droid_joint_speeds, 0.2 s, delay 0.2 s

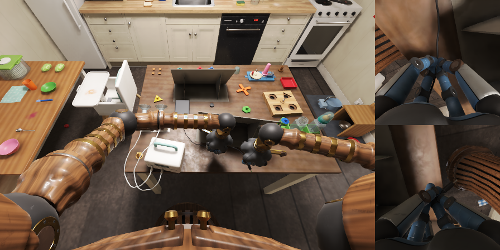R joints 78 75 -127 135 52 -77 -59, 393 -305 142, 0 0 -100, -58 81 0, 0, tips 0 3 177, -9 14 173, -16 -4 176, -5 -16 180. L joints 8 54 -97 93 -127 86 106, 487 -164 81, 0 0 -100, 96 28 0, 0, tips 0 10 181, 11 1 180, 4 -9 183, -7 -1 182. Torso joints 586. Base. Head 0 57. Camera 106 -4 937, 54 0 -84, 0 -100 0

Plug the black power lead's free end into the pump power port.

[-0.25, -0.01, -0.11, -0.26, -0.02, 0.22, -0.53, 1.00, 0.000, 0.026, -0.020, -0.037, 0.000, -0.031, -0.001, -0.032, -0.036, 0.035, 0.004, -0.035, 0.12, 0.07, 0.04, 0.19, 0.07, 0.13, 0.07, 1.00, 0.000, 0.000, 0.000, 0.000, 0.000, 0.000, 0.000, 0.000, 0.000, 0.000, 0.000, 0.000, 0.000, 0.000, 0.000, 0.00, 0.00, 0.00]
